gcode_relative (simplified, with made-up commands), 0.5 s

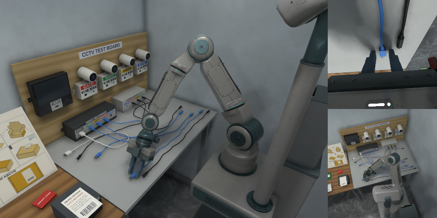R 386 311 21, -2 50 -87, -100 -4 0, 28. Base. Camera -84 785 717, 49 -71 -51, -81 -59 3

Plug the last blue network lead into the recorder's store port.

G91 G1 X-0.6 Y0.5 Z-7.0 A0.6 B-0.1 C0.0 S0.0
